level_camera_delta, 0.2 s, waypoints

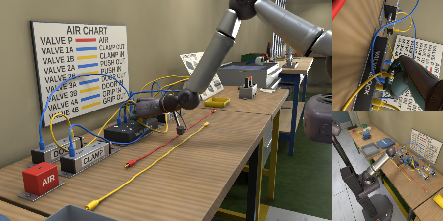R -112 297 1092, -41 45 79, -90 -10 -42, 2, tips 16 34 106, 18 57 108, 6 45 62, -10 43 55, -22 42 51. Base. Camera 366, 0 24 97, 100 2 0

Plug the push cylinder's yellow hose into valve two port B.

R502495501501500501498t502510495i502491496m500500500r500500500l500500500 B500500500
